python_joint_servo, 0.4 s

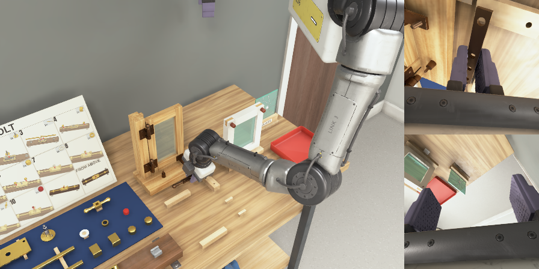R joints 129 -19 140 144 92 41 71, 297 -342 437, 0 0 -100, 0 -100 0, 94. L joints 11 17 -51 88 24 -63 77, 384 50 57, 18 -27 -95, -48 82 -33, 14. Torso joints 651. Camera 461 921 977, -9 -75 -65, -99 12 0
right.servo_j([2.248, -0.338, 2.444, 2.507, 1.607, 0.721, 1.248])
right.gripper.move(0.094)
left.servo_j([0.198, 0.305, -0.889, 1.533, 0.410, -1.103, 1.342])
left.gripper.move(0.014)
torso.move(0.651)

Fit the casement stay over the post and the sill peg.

left.servo_j([0.334, 0.165, -0.876, 1.349, 0.451, -1.122, 1.296])
left.gripper.move(0.000)
